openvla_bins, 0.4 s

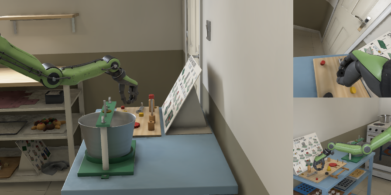R -87 15 2043, 4 97 24, 73 -19 65, 22, tips 15 28 124, 24 65 126, 7 66 125, -10 42 57. Base. Camera 571, -3 -97 -24

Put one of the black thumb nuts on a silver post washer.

128 127 128 129 128 128 19 128 128 128 128 128 128 128 128 128 128 128 128 128 128 128
